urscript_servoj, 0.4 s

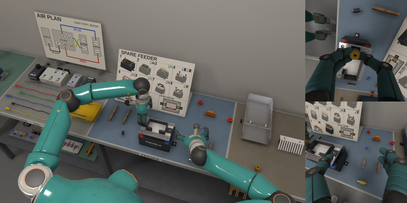R joints 85 87 -80 137 -144 47 -13, 488 -193 1042, 76 30 -57, 36 -93 0, 113, tips 0 -66 145, 12 64 147, -12 64 146. L joints 102 36 -77 77 -81 90 72, 509 40 1010, -1 0 -100, 99 17 -1, 15, tips 0 16 145, 12 -16 146, -12 -16 147. Torso joints 481. Base. Camera -178 -278 2054, 59 23 -77, 33 -94 -3
servoj([1.4804, 1.5232, -1.3988, 2.3973, -2.5174, 0.8251, -0.2316]) # right
rq_move(27) # right
set_thumb([0.000, -0.066, 0.145]) # right
set_index([0.012, 0.064, 0.147]) # right
set_middle([-0.012, 0.064, 0.146]) # right
servoj([1.7777, 0.6311, -1.3447, 1.3478, -1.4164, 1.5702, 1.2545]) # left
rq_move(225) # left
set_thumb([0.000, 0.016, 0.145]) # left
set_index([0.012, -0.016, 0.146]) # left
set_middle([-0.012, -0.016, 0.147]) # left
set_torso([0.481])
set_base([0.000, 0.000, 0.0000])

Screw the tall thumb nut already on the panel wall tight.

set_index([0.012, 0.063, 0.147]) # right
set_middle([-0.012, 0.065, 0.146]) # right
servoj([1.7574, 0.6195, -1.3074, 1.3431, -1.4410, 1.6003, 0.4018]) # left
rq_move(255) # left
set_thumb([0.000, -0.001, 0.138]) # left
set_index([0.012, -0.002, 0.141]) # left
set_middle([-0.012, -0.002, 0.142]) # left
